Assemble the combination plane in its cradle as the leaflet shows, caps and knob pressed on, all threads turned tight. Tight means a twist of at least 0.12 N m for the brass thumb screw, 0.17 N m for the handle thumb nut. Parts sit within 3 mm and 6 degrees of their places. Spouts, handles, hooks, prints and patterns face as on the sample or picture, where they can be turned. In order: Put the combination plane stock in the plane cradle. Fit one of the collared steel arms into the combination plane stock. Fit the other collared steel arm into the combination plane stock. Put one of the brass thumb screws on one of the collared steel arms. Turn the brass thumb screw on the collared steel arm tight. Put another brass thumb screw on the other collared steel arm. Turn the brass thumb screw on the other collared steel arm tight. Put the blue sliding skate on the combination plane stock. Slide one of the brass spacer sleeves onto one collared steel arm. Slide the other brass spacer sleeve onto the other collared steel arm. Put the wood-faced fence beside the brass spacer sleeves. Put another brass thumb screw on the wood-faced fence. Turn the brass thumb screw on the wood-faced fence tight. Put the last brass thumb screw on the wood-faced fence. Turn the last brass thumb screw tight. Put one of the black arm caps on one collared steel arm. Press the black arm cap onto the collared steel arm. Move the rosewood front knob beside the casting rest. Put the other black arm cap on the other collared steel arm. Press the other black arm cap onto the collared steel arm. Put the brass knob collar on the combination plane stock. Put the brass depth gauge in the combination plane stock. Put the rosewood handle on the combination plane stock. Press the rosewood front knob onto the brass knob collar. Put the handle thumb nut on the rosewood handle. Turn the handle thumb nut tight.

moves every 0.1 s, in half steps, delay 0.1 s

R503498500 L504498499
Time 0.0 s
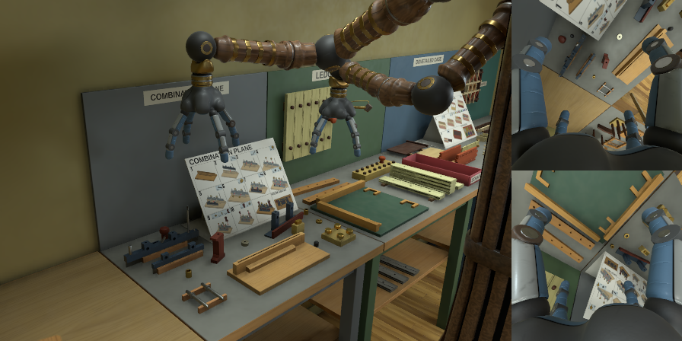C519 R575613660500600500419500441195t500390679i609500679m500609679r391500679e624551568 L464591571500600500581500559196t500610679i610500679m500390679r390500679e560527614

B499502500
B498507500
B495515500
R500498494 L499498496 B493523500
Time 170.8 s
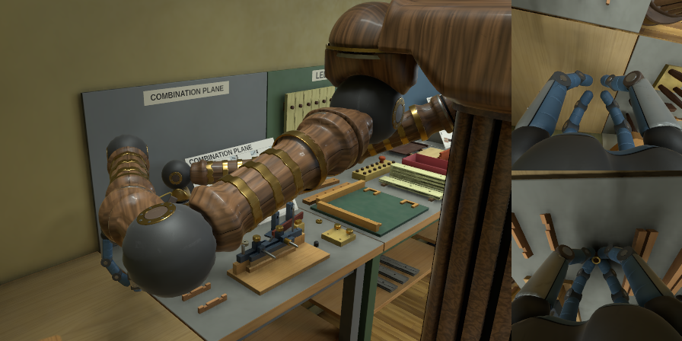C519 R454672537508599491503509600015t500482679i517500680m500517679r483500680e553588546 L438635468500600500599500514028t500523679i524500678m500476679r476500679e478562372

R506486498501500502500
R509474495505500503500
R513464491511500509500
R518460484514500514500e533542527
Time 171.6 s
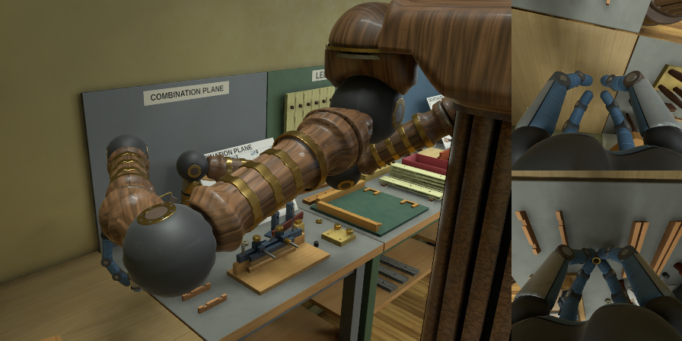C519 R458660533493600506503494600013t500484678i516500678m500516679r484500678e564602554 L438635469500600500599500514028t500523679i524500678m500476679r476500679e478562372

R558482479527500522500
R567494480527500522500
R571500482528500524500e564556504
R573502480528500524500e567552501
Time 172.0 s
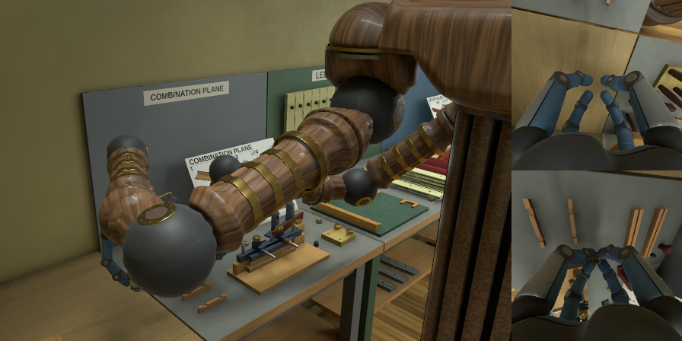C519 R470656529475594525506476597013t500484678i516500678m500516679r484500678e578616556 L438635468500600500599500514028t500523679i524500678m500476679r476500679e478562372

R573502480528500524500e566550494
R572504483528500524500e567548493
R572504486528502524500e569544491
R573504487528502524500e570540490
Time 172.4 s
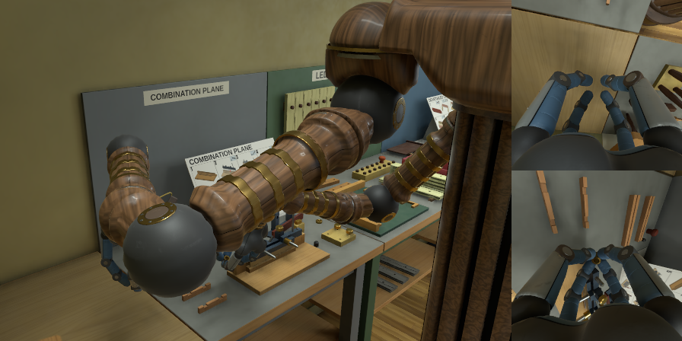C519 R485655526458580542512459590013t500484678i516500678m500516679r484500678e594628556 L438635468500600500599500514028t500523679i524500678m500476679r476500679e478562372

R573504487528500524500e572538492
R572504492529500525500e572534492
R573504496529502525500e576532488
R572504499528502524500e567522501
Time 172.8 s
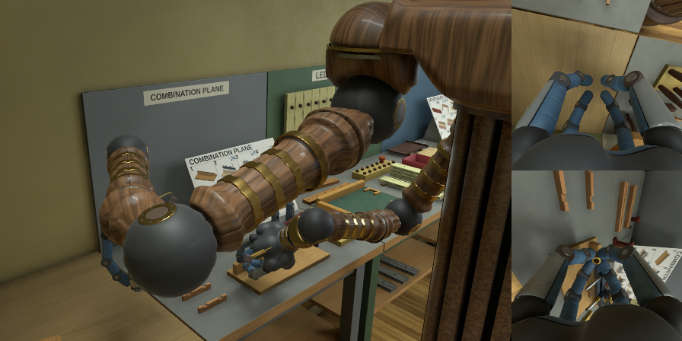C519 R500655524445561556521445581013t500484678i516499678m500516679r484500678e612637554 L438635468500600500599500514028t500523679i524500678m500476679r476500679e478562372

R572504499528502524500e551510517
R572506504529502525500e550506518
R568508505529502525500e544504518
R561512506528502524500e521496524
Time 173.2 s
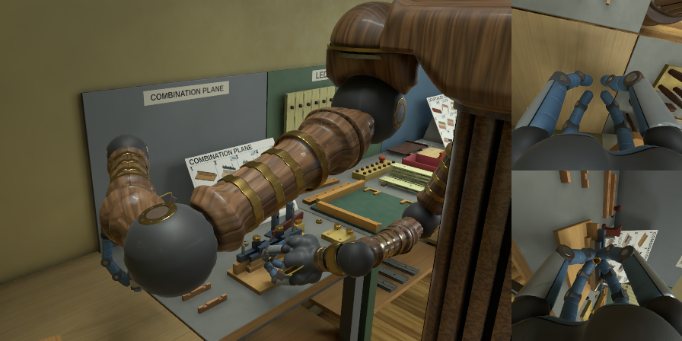C519 R515655524435537567533435568013t500484678i516500678m500516679r484500678e626640558 L438635468500600500599500514028t500523679i524500678m500476679r476500679e478562372

R545518509527502522500i489501494r510499495e507494520
R517526517521502519500e514504498
R496526520516502513500e520510486
R489516518
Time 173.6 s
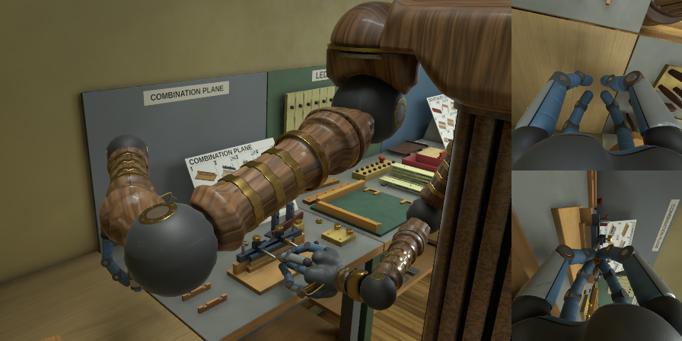C519 R524658527431513571545431556013t500484678i516500678m500516679r484499678e630640562 L438635469500600500599500514028t500523679i524500678m500476679r476500679e478562372

R490506513
R496500508
hold
R503498500
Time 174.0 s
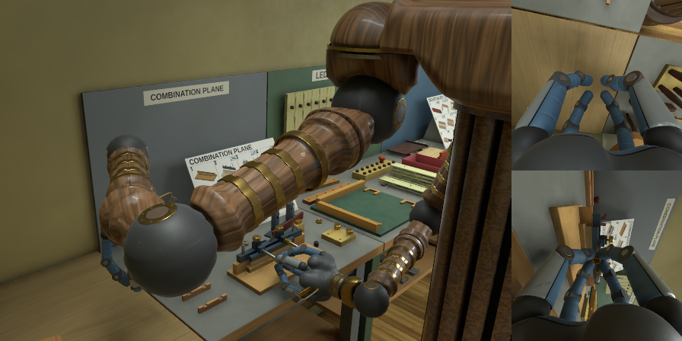C519 R521660530431509572547430553013t500484678i516500678m500516679r484499678e631640562 L438635468500600500599500514028t500523679i524500678m500476679r476500679e478562372

hold
R503498500501500502500
hold
hold
hold
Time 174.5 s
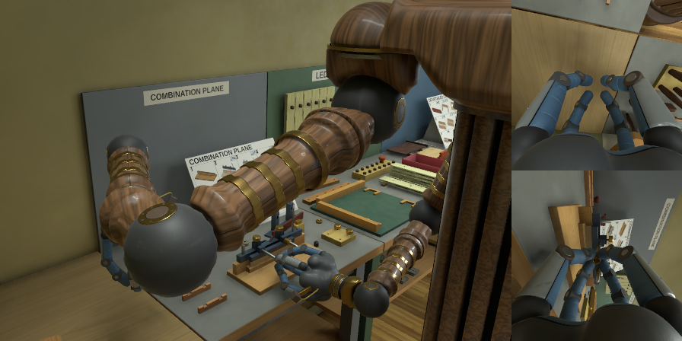C519 R521660530431508572547430553013t500484678i516500678m500516679r484499678e631640562 L438635468500600500599500514028t500523679i524500678m500476679r476500679e478562372

Rt500508496m500489495
R500500500
hold
hold
R498500501 Lt500502500i502500500m500498500r498500500
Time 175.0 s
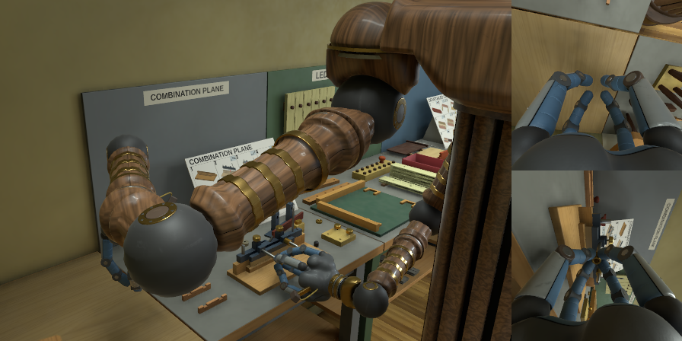C519 R521660530431508572547430553012t500484678i516500678m500516679r484499678e631640562 L438635468500600500599500514028t500523679i524500678m500476679r476500679e478562372

R495500504500502500500 Lt500508500i508500500m500492500r492500500
R494498505 Lt500513500i513500500m500487500r487500500
R494498505 Lt500516500i517500500m500483500r483500500
R495498507 Lt500517500i518500500m500482500r482500500
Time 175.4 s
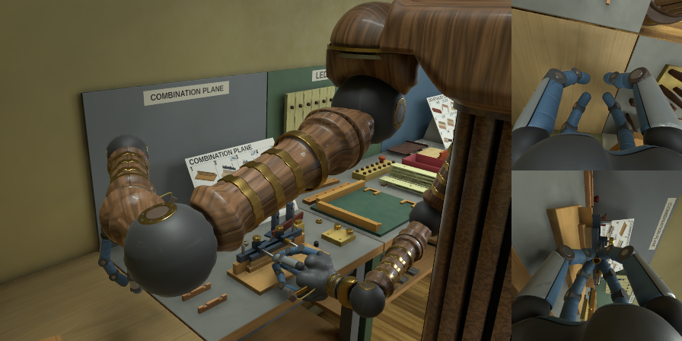C519 R519660531432508573548429552012t500484678i516500678m500516679r484499678e631641561 L438635468500600500599500514047t500534679i533500678m500467678r467500678e478562372

R498498504 Lt500518500i518500500m500482500r481500500
R500498503 Lt500518500i518500500m500481500r481500500
R500498503 Lt500518500i519500500m500481500r481500500
R500498503 Lt500517500i519500500m500481500r482500500
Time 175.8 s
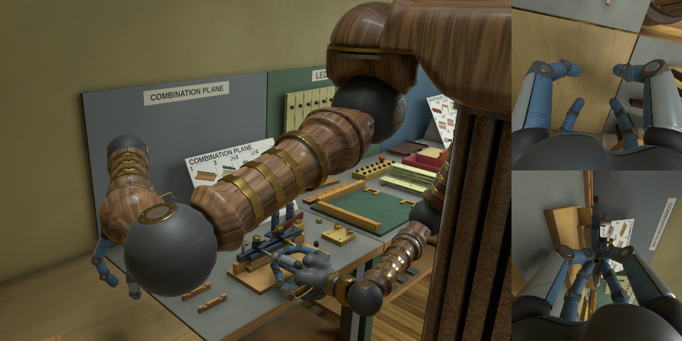C519 R519660532432508573548429553012t500484678i516500678m500516679r484499678e631640561 L438635468500600500599500514086t500553679i552500678m500448678r448500678e478562372

Lt500515500i517500500m500483500r483500500
Lt500510500
Lr494500500
Ri489499493r510500494
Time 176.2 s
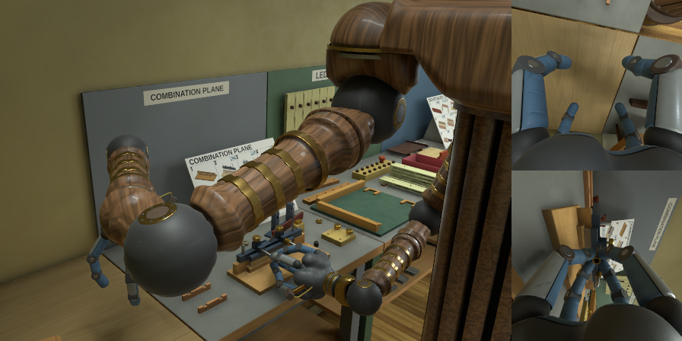C519 R518660532432508573548429553012t500484678i516500678m500516679r484499678e631640561 L438635468500600500599500514126t500573679i572500679m500427679r427500679e478562372

hold
Le497492500
hold
L503498500
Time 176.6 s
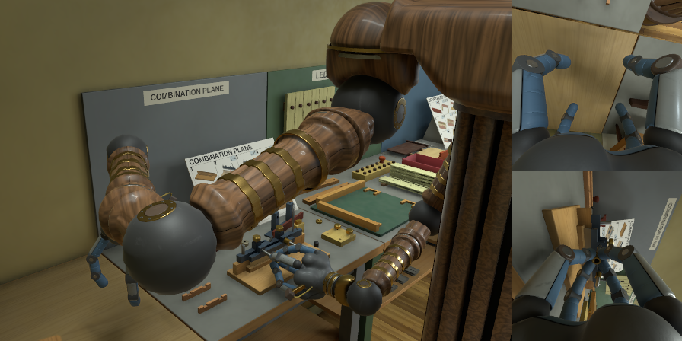C519 R518660532432508573548429553012t500484678i516500678m500516679r484500678e631640561 L438635468500600500599500514130t500574679i574500678m500426679r426500679e478561372

hold
hold
R495500507 L502498499
R487500516i489500494m500488493r510500495
R481498524
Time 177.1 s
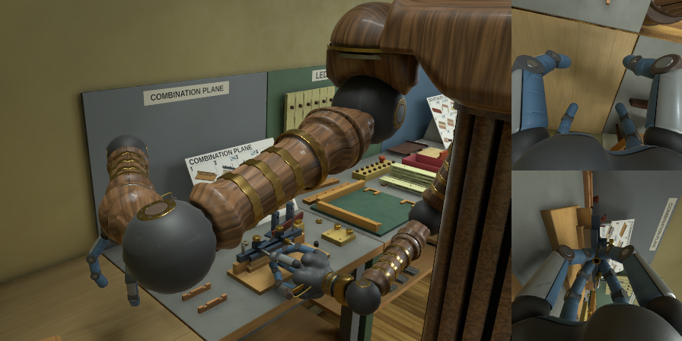C519 R517660533432508573548429552012t500484678i516500678m500516679r484500678e631640561 L438635468500600500599500514130t500574679i574500678m500426679r426500679e478561372

R476498528
R478498527
R480498522 L503498500
R486498517
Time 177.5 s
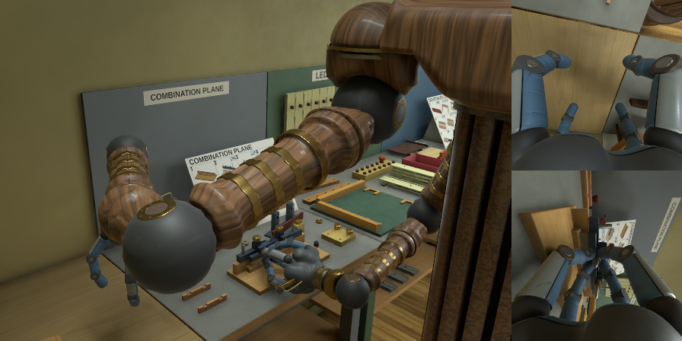C519 R512660539432508573548430552012t500484678i516500678m500516679r484500678e630640563 L438635468500600500599500514130t500574679i574500678m500426679r426500679e478561372

R493498511
hold
hold
Rt500506497i492500496m499491495r508499496
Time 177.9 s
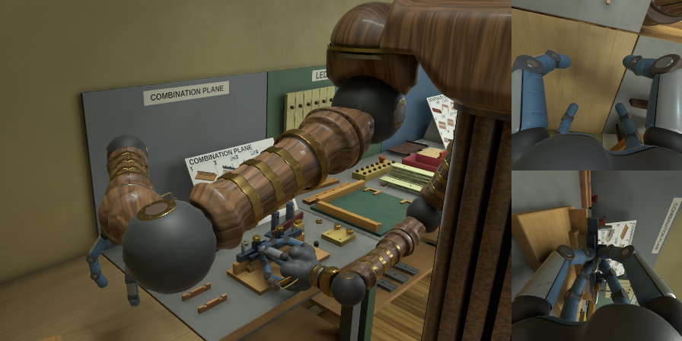C519 R510660541432508573548429552012t500484678i516500678m500516679r484500678e629639564 L438635468500600500599500514130t500574679i574500678m500426679r426500679e478561372

Rt500502499i497500499m500497499r503500499
Rt500499500i501500500m500501500r499500500
Rt500499500i501500500m500501500r499500500
Rt500498500i502500500m500502500r498500500
Rt500497500i502500500m500502500r498500500
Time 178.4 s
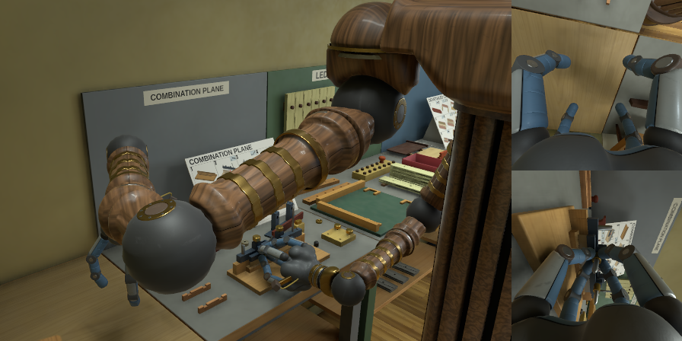C519 R510660541432508573548429553015t500483679i517500678m500518679r482500678e629639564 L438635468500600500599500514130t500574679i574500678m500426679r426500679e478561372

Rt500497500i503500500m500503500r497500500
Rm500504500r498500500
Ri501500500
hold
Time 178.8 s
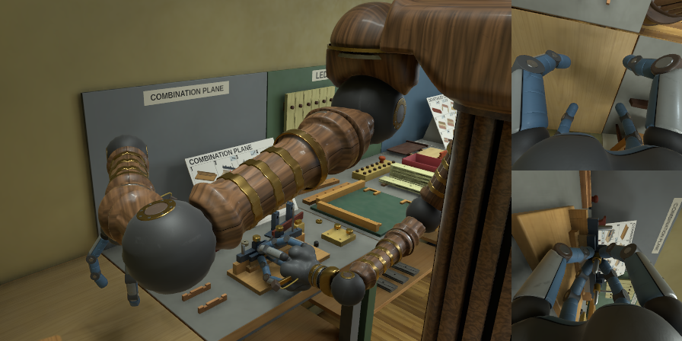C519 R510660541432508573548429553019t500480679i520500678m500519678r480500678e629639564 L438635469500600500599500514130t500574679i574500678m500426679r426500679e478561372

Rm500503501
Rt500499500i501500500
Rm500501500r499500500
Rt500499500
Ri501500501
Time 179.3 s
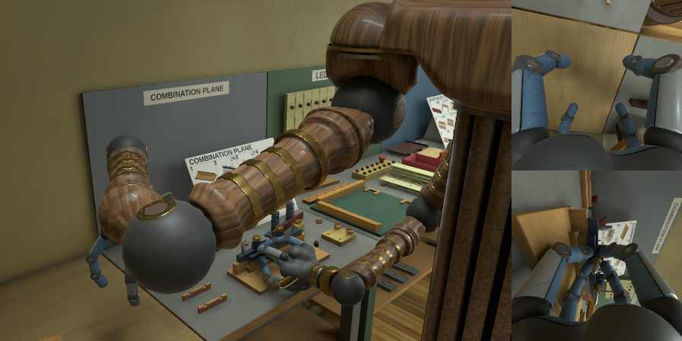C519 R510660541432508573548429553025t500478679i521500678m500523679r479500678e629639564 L438635468500600500599500514130t500574679i574500678m500426679r426500679e478561372

R503500497t500497500i504500500m500502500r496500500
R514500488t500491500i509500500m500508500r491500500
R525498476t500486500i514500500m500513500r486500500
R537498463t500482500i517500500m500517500r483500500
R543502455t500476501i519500501m500518501r481500501
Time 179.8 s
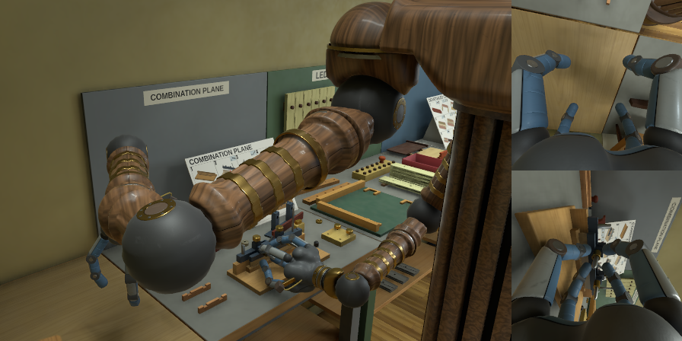C519 R512660538432508573548430553037t500472678i529500678m500529679r471500678e630639563 L438635469500600500599500514130t500574679i574500678m500426679r426500679e478561372

R536500462t500478500i519500501m500519501r481500501
R526494475500500500500t500483500i519500500m500519500r477500500
R525480492493500498500t500486500i519500500m500519500r473499499
R524462506488502495500t500486501i519500500m500519500r473499499
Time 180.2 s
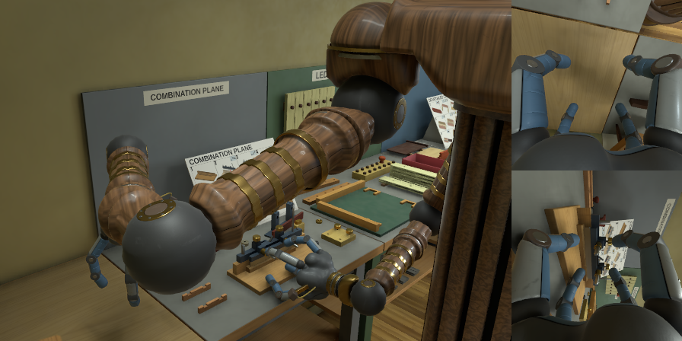C519 R520660530431509572547430553087t500444679i551500679m500551679r449501679e631640561 L438635468500600500599500514130t500574679i574500678m500426679r426500679e478561372

R527440516482502494500t500485500i518500500m500518500r483500500
R529424525478502493500r493500501
R530418532475504489500
R531420539472506489500r501500500
